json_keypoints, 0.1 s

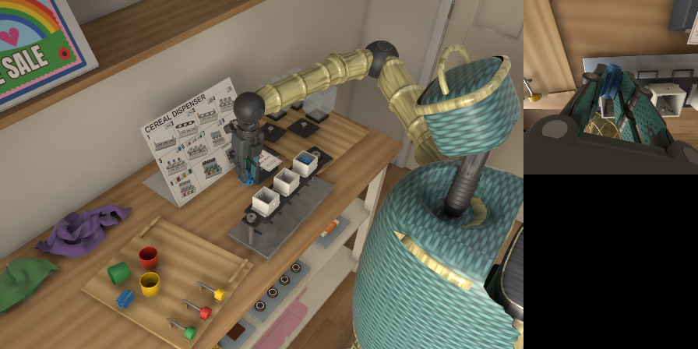R 641 -93 231, 2 1 -100, -32 -95 -1, 22. Base. Camera -26 795 1229, 42 -61 -67, -81 -59 3
{"arm": {"points": [638.2, -93.8, 350.9, 648.0, -73.3, 231.2, 634.3, -113.1, 230.7]}, "base": [0.0, 0.0, 0.000]}

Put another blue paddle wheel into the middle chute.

{"arm": {"points": [610.4, -139.7, 352.6, 614.8, -129.7, 232.7, 610.8, -149.5, 232.6]}}
